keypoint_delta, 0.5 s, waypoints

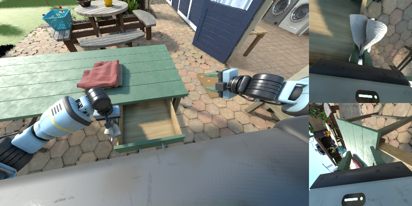R 266 355 377, -34 58 74, 24 81 -53, 56. L -229 531 244, -5 100 -2, -98 -5 -18, 12. Base. Head -10 55. Camera 1338, 0 82 57, 100 0 0

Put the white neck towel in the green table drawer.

R500500500 L558510510464489495440496490 E501500
